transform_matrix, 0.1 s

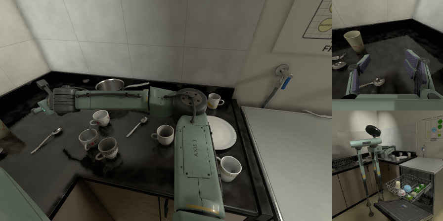R 379 702 992, 2 91 -42, 100 -3 0, 86. Base. Head 32 39. Camera 229 45 1342, 66 41 -63, 52 -85 0
matrix: 0.012 1.000 0.022 0.379 0.423 -0.025 0.906 0.702 0.906 -0.002 -0.423 0.992; gripper: 0.086
base: 0.000 0.000 0.000
head: 0.550 0.679

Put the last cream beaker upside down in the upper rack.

matrix: -0.015 0.999 -0.042 0.339 0.405 0.044 0.913 0.739 0.914 -0.003 -0.405 0.995
